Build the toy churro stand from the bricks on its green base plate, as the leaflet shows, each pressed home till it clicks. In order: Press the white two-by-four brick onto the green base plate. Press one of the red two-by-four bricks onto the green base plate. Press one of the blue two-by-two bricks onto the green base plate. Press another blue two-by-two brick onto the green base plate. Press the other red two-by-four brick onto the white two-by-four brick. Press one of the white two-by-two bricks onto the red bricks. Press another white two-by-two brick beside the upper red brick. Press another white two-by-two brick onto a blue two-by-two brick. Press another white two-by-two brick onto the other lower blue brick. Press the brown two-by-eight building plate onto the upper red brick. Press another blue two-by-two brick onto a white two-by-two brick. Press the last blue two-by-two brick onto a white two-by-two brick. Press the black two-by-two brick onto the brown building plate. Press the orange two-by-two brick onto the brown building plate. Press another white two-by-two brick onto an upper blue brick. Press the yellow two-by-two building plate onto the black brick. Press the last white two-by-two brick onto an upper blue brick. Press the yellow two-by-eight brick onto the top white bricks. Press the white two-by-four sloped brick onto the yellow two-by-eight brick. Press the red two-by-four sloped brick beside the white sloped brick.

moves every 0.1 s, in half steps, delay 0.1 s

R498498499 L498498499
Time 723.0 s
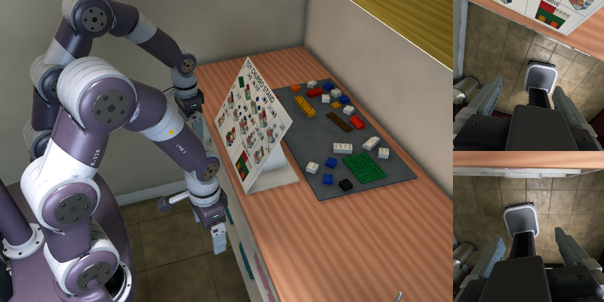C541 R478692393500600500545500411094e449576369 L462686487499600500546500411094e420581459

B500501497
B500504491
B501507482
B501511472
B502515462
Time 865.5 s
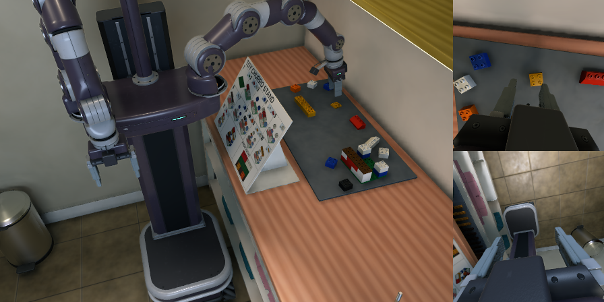C541 R415691444500600500404500473094e396576477 L596728595516598507523503403043e540627563

L500508590500464494500
L500510588500464494500
L501512582500466496500
L501514564500472496500
L500514544500480496500
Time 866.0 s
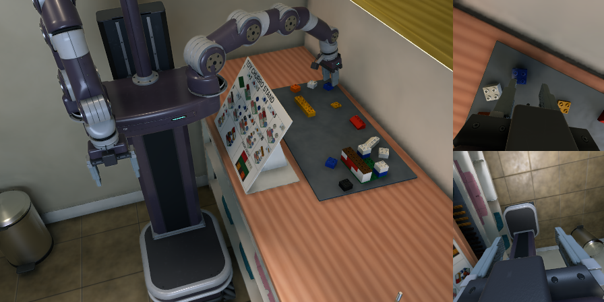C541 R415691444500600500404500473094e396576477 L596731618517598511552501415043e538641573

L499508520
hold
L500496498
hold
L498500498
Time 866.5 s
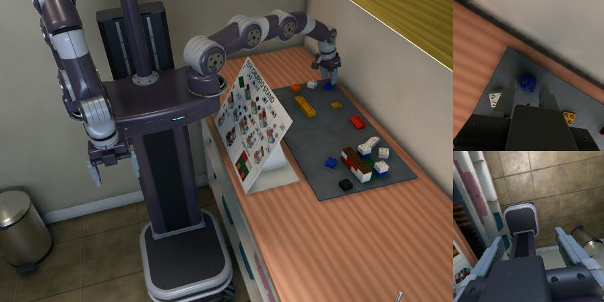C541 R415691444500600500404500473094e396576477 L596733622518598512557500418043e537647576

L498512498
L498524498
L500530498
L498530498
L498518498
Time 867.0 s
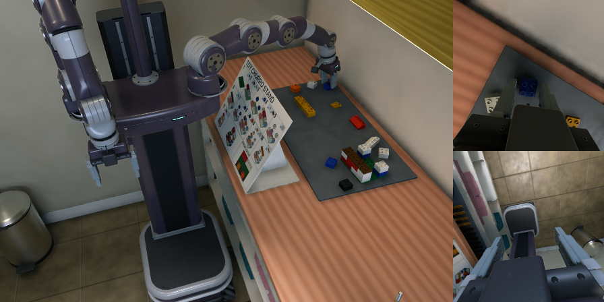C541 R415691444500600500404500473094e396576477 L596739622518598512557500418043e537652576

hold
hold
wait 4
L498498496
hold
hold
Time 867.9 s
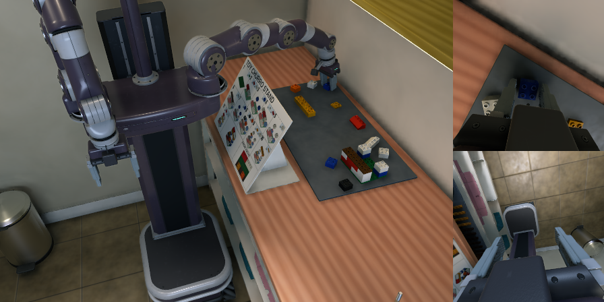C541 R415691444500600500404500473094e396576476 L596740622518598513557500418043e537654576

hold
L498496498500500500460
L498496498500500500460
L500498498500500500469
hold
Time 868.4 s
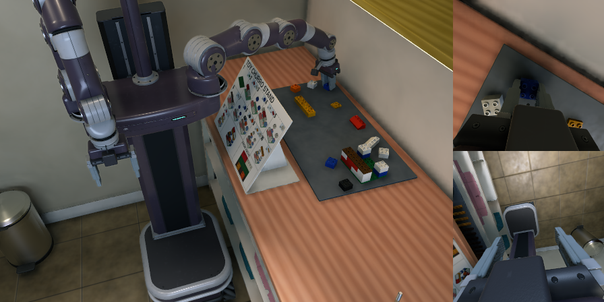C541 R415691444500600500404500473094e396576476 L596740622518598512557500418030e537654576

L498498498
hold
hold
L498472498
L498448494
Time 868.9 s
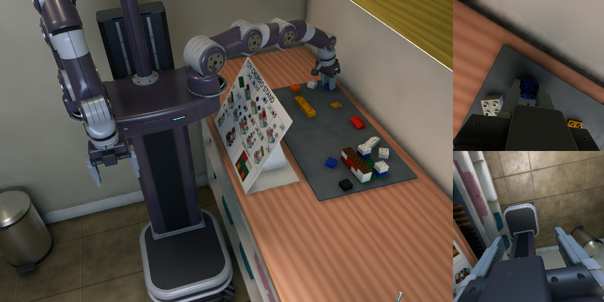C541 R415691444500600500404500473094e396576476 L596740622517598512557500418030e537655576

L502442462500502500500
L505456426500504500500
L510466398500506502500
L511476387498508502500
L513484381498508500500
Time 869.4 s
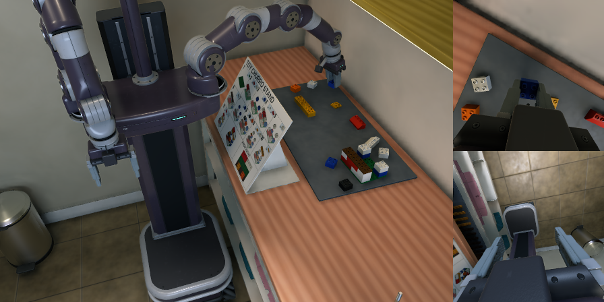C541 R415691444500600500404500473094e396576476 L598729607518598513555501416030e539636569

L513486381498506500500
L513488381498506500500
L513488381498508500500
L511488381500508502500
L513488381500506500500
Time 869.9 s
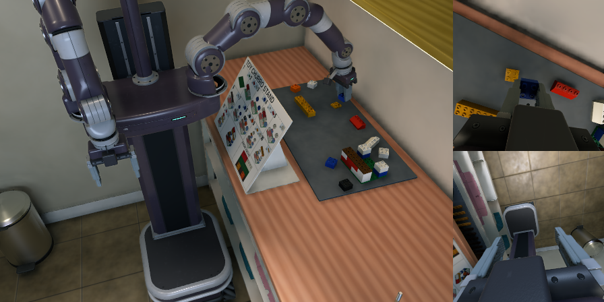C541 R415691444500600500404500473094e396576477 L603726577519597511549500413030e542624554

L513490381498506500500
L513490383498508500500
L513492383498508500500
L513492381498508500500
L513494381498506500500
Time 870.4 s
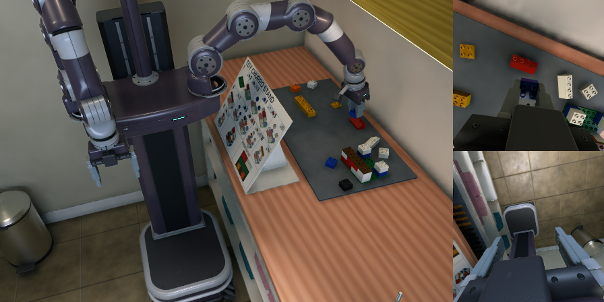C541 R415692444500600500404500473094e396576477 L606724550520598510544501410030e544620536

L513494383498506500500
L511494383498508500500
L513494383498508500500
L513496383498508500500
L513498385500506500500
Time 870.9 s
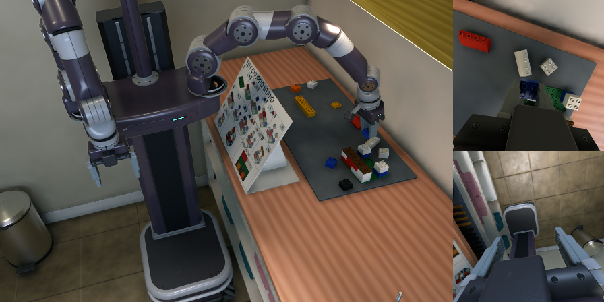C541 R415692443500600500404500473094e396576477 L611723516520598509538501408030e546622519

L511498387500506500500
L510500394498506500500
L509504416498506498500
L506506442498504498500
L503504472
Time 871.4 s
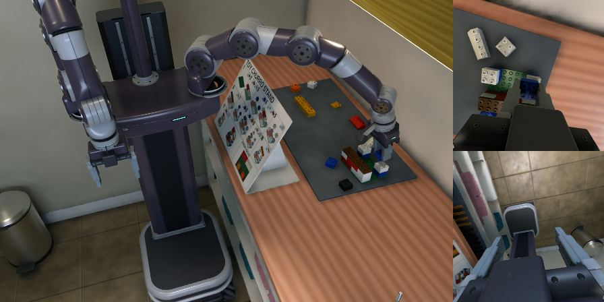C541 R415692443500600500404500473094e396576477 L614723491520598508534501406030e546630504

hold
hold
hold
hold
hold
hold
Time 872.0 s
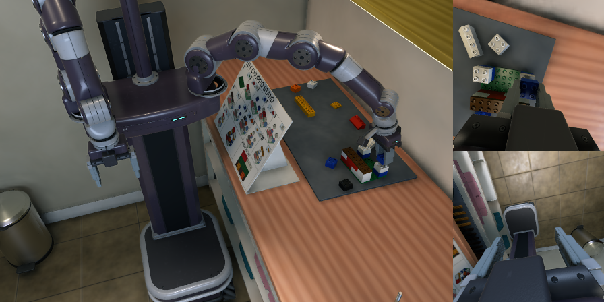C541 R415692443500600500404500473094e396576477 L615724488520598507533500406030e546632502

L496496504
hold
hold
L498498502
hold
L498504502
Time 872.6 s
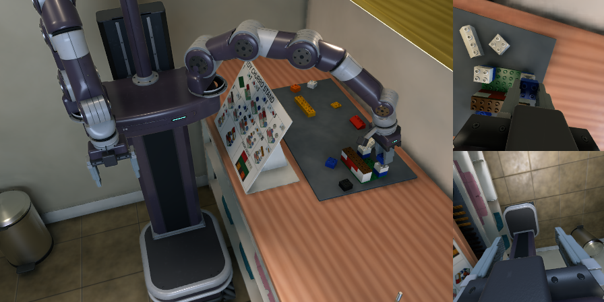C541 R415692443500600500404500473094e396576477 L615724488520598507533500406030e546632502

L498512504
L498516504
L498512504
L496506502
hold
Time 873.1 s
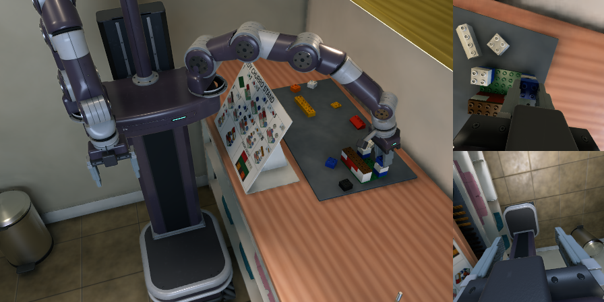C541 R415692443500600500404500473094e396576477 L615727488520598507533500406030e547634502

hold
hold
L498502502
L498506502
L498512500
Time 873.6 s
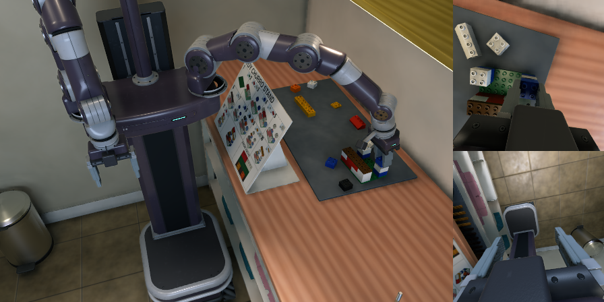C541 R415692443500600500404500473094e396576477 L615728488520598507533500406030e547635502

L498514500
L498520500
L498526500
hold
L498520502
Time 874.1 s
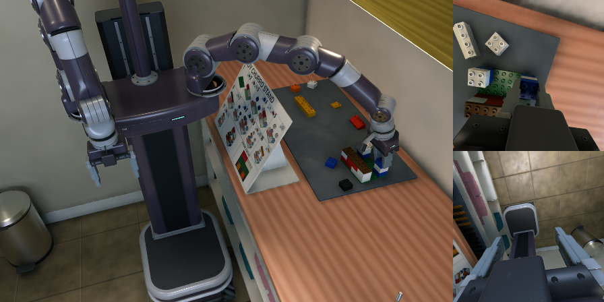C541 R414692444500600500404500473094e396576476 L615729488521597507533500406030e547637502

L498510502
L498500502
hold
L498498500
hold
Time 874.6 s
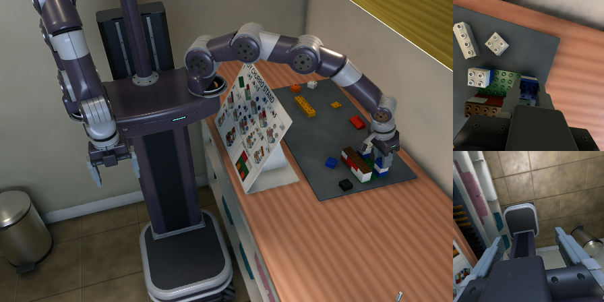C541 R415692443500600500404500473094e396576477 L615729488520598507533500406030e547636502

hold
L496498500500500500510
L498498502500500500506
L498498502
hold
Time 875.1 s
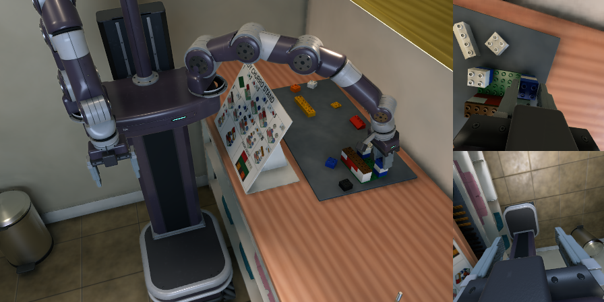C541 R415692443500600500404500473094e396576477 L615729488520598508533500406036e547636502

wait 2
L498472500500500500507
L492450502500498500500
L468446511496486502500
L443462522494474508500
L427476529492466510500
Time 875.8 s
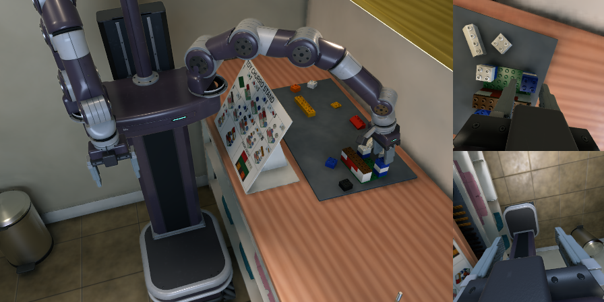C541 R415692443500600500404500473094e396576477 L613722489520598507537500407043e545628503

L421490531492462512500
L417502531492460512500
L419508529492462512500
L419514529492462512500
L421520529490462512500
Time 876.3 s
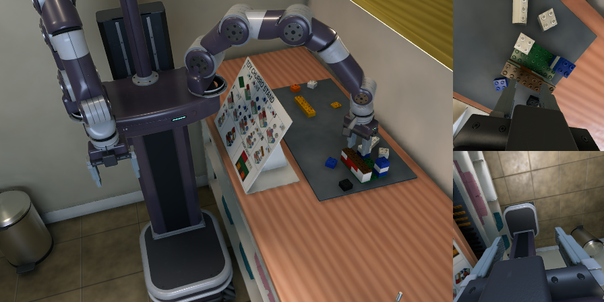C541 R415692443500600500404500473094e396576477 L593720496509599505565498424043e539615507

L427534527492466510500
L439546523494472508500
L463550516496482506500
L480546509
L492528502
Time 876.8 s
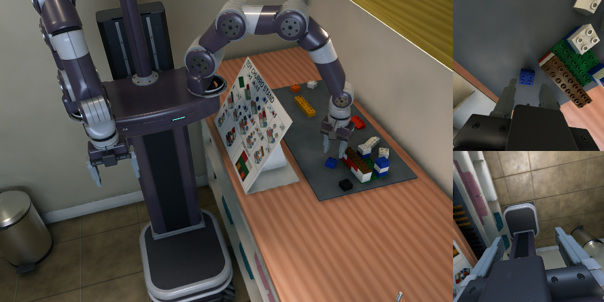C541 R415692443500600500404500473094e396576477 L578729501501600501582500443043e538615511

L496508500
L498498500
hold
L498500502
L500512502
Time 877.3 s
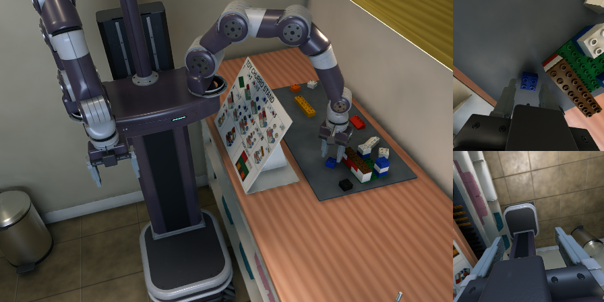C541 R415692443500600500404500473094e396576476 L576734502500600500583500444043e539618511

L502524500500502500500
L500528500
L498526500
L498516502
hold
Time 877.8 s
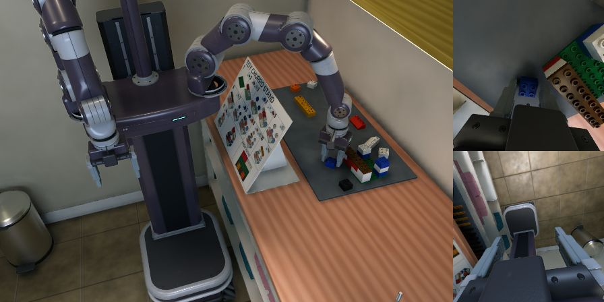C541 R415692443500600500404500473094e396576477 L577740502500600500582500443043e541623510

hold
hold
L498498500500500500460
L498498500500500500460
L498498500500500500460
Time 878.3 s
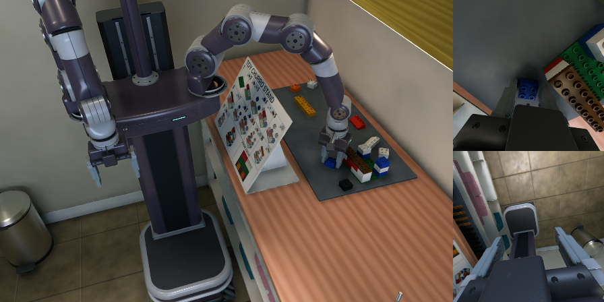C541 R415692443500600500404500473094e396576477 L577741502500600500583500444031e541624510

hold
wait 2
L498472502
L498444502
L504418504500504500500
L514410505500510500500
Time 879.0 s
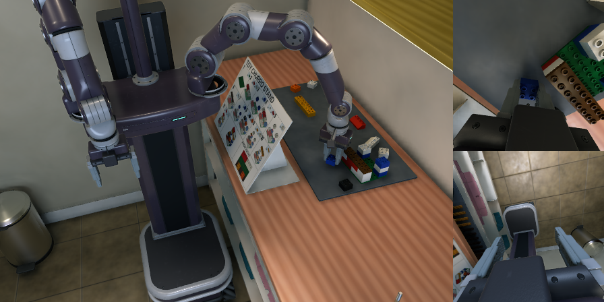C541 R415692443500600500404500473094e396576477 L577737502500600500583500443030e540619511

L532426511500522500500
L549452516500532500500
L557474520500536502500
L561482520500536500500
L559488520500536498500
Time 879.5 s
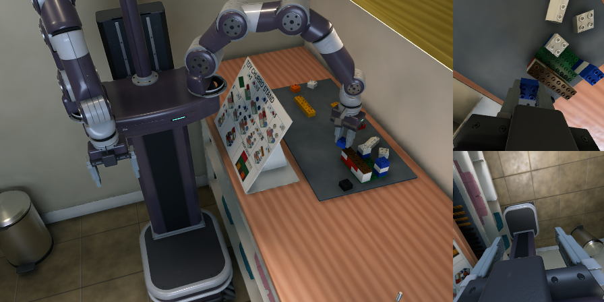C541 R415692443500600500404500473094e396576477 L587720505499600500569500428030e539613514

L559490520500538498500
L557496518500538498500
L555502518500534498500
L545508514500526498500
L530512511500518498500
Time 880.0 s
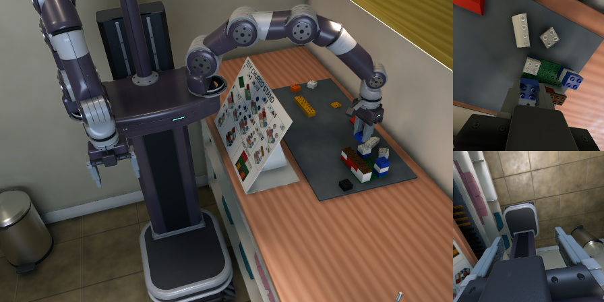C541 R415692443500600500404500473094e396576477 L601719509499600500544500410030e546622517

L512508506500510498500
hold
L498496502
hold
L498502502
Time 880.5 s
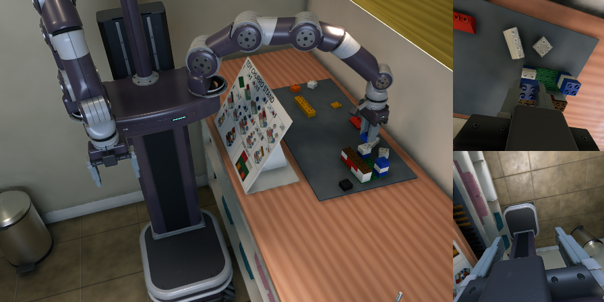C541 R415692443500600500404500473094e396576476 L606721511500600500533500406030e548626518

L496520500
L496536498
L496532498502500500500
L496518500
hold
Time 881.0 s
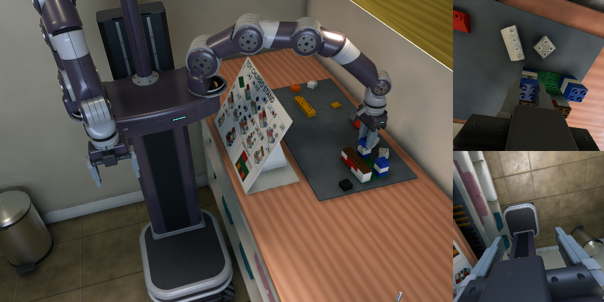C541 R415692443500600500404500473094e396576477 L606727511499600500534500406030e549630517

hold
hold
L498504502
L498510502498500500500
L498512500
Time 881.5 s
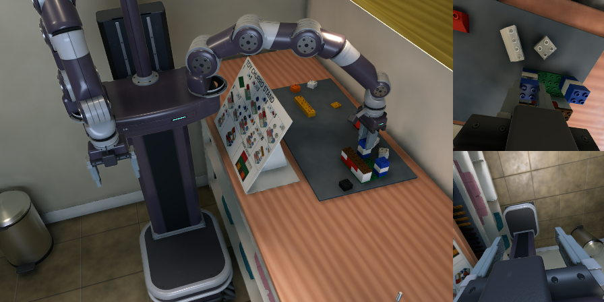C541 R415692443500600500404500473094e396576476 L606728511500600501534501406030e549631517

L496514500
L496520500
L496524500
hold
hold
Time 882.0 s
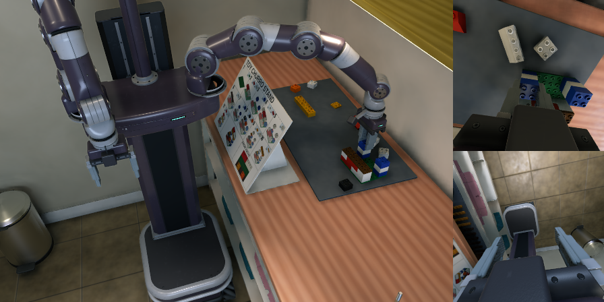C541 R414692444500600500404500473094e396576476 L606730511500600500533500406030e550633518

L496510500
L496502500
L496500500
hold
hold
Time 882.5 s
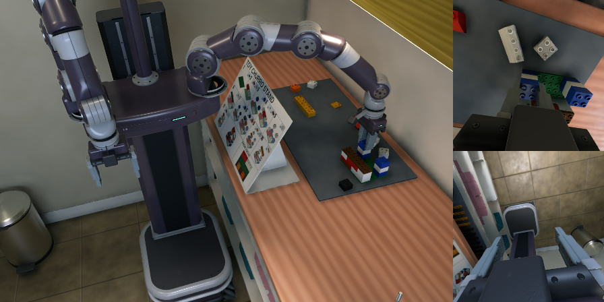C541 R415692444500600500404500473094e396576477 L606730511500600500533500406030e549633518

L496500500500500500513
hold
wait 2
L498496502
hold
hold
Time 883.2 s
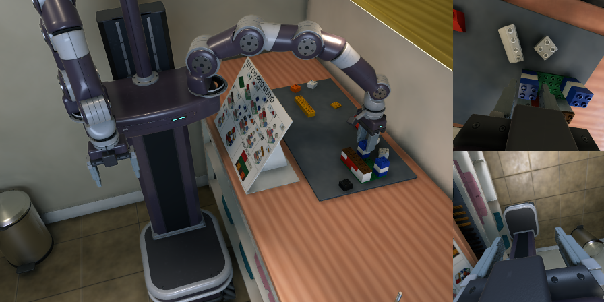C541 R415692443500600500404500473094e396576477 L606730511500600500533500406043e549633518

hold
L498474500
L494452496
L477448471500498500500
L458462442
L445480420500496500500
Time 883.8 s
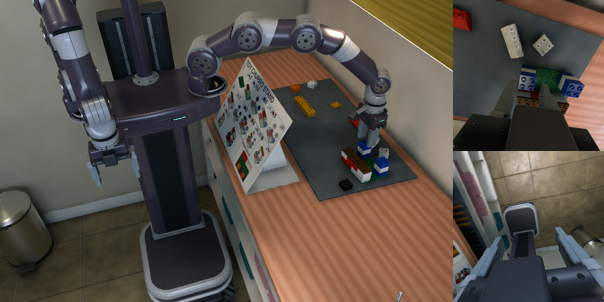C541 R415692444500600500404500473094e396576476 L605723509500600500534500406043e548626516

L440496412500496500500
L440510410500496500500
L440520414500496502500
L447536422498496502500
L455550434498496500500
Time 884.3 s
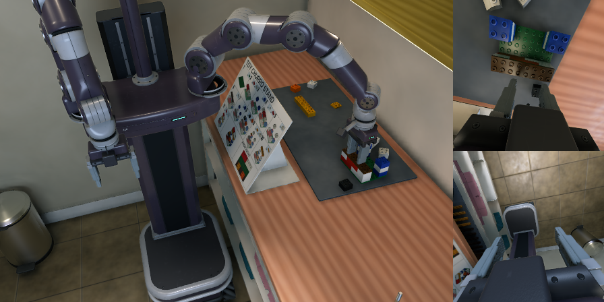C541 R415692443500600500404500473094e396576477 L590723487500600501537501407043e541620503

L466550453
L477542473
L490522488
L494506498
L498496500
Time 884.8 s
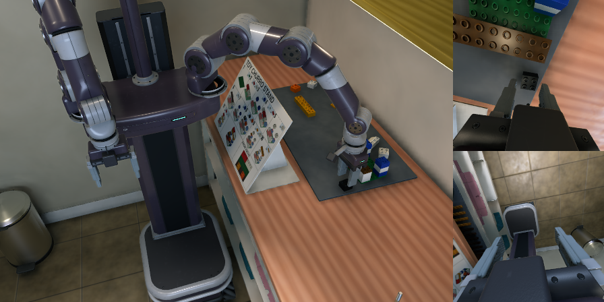C541 R415692443500600500404500473094e396576477 L583734475500600500539501408043e539626496

hold
L498500500
L500510500
L500522502
L500528502
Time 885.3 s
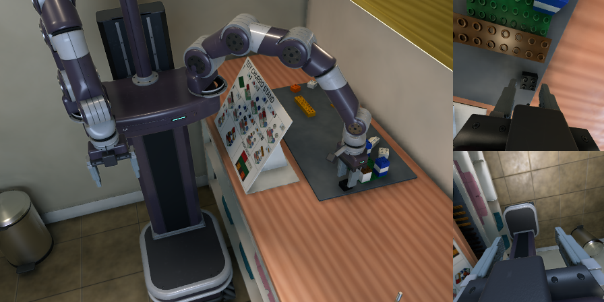C541 R415692443500600500404500473094e396576477 L583735475500600500539500408043e540627495

L498528502
L498516502
L498504502
hold
hold
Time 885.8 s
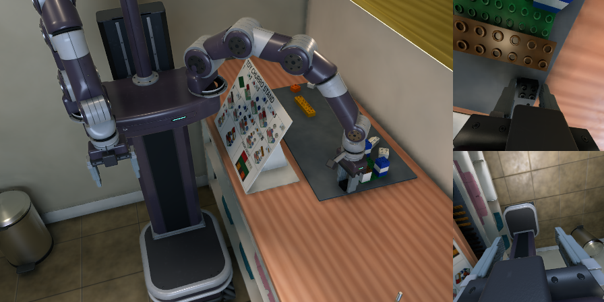C541 R415692443500600500404500473094e396576477 L584741475500600500539500408043e541632495

hold
L498498500500500500460
L498498500500500500460
L498498500500500500469
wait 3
L496472502
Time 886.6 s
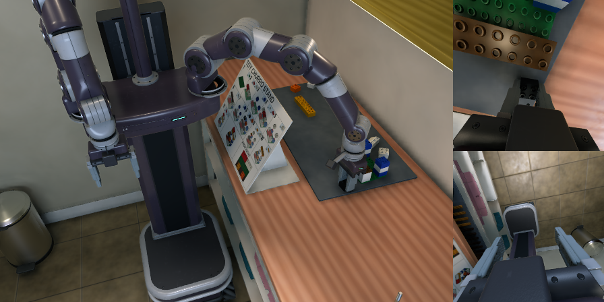C541 R415692443500600500404500473094e396576477 L584741475500600500539500408030e541632495

L498446504
L505428520
L510424542500502500500
L519430561500504500500
L523444575500504502500
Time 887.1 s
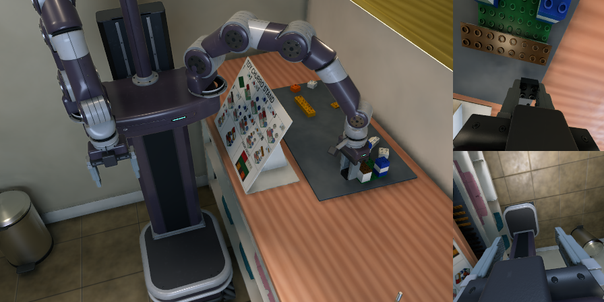C541 R415692443500600500404500473094e396576477 L585728479500600500538499408030e539621499

L527464585500506502500
L528480587
L521496569502504500500
L512506548
L505508524
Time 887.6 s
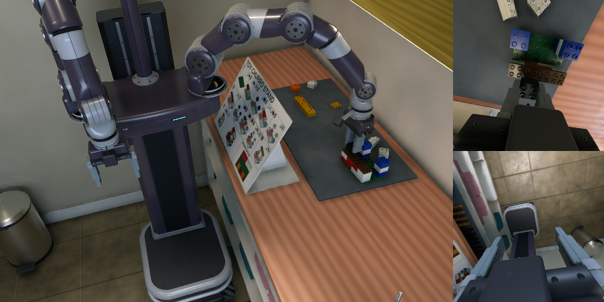C541 R415692444500600500404500473094e396576476 L591720499499600499535499406030e541616511

hold
hold
hold
hold
L498512500
L498526500
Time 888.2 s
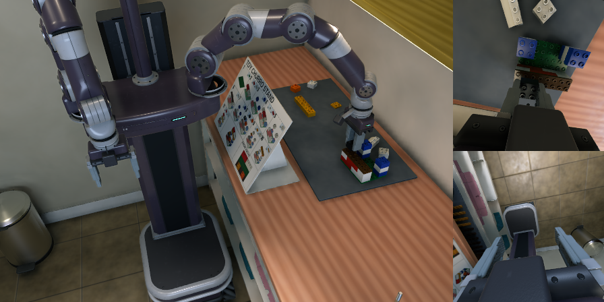C541 R415692443500600500404500473094e396576476 L592721502499600500534500406030e542617512

L498524500
L498512500
hold
hold
hold
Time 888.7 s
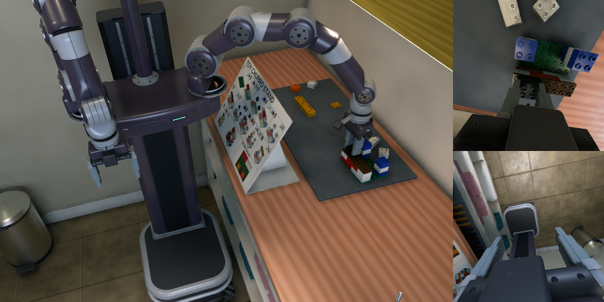C541 R415692443500600500404500473094e396576477 L592726501499600500534500406030e543621512

L498498502
hold
hold
hold
L498498502
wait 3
L498498500
hold
L498502500
L498506502
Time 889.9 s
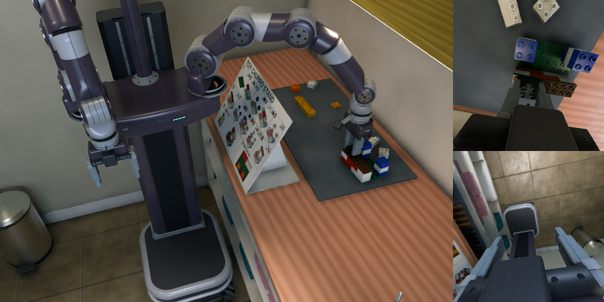C541 R415692443500600500404500473094e396576476 L593726502499600500534500406030e543621512

L498510502
L498512502
L498518502
L498522502
L498518502500500500500
